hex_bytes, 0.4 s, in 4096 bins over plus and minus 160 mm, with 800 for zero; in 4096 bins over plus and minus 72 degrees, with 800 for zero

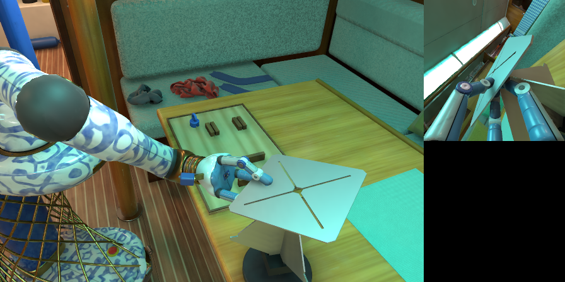R 99 438 434, 79 -28 -54, 25 96 -14, 0, tips 0 -8 146, 5 4 145, -4 4 145. Camera 684, 0 61 79, 100 0 0

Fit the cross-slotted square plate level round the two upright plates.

8008E179380380B7F1AD7800800800800800800800800800
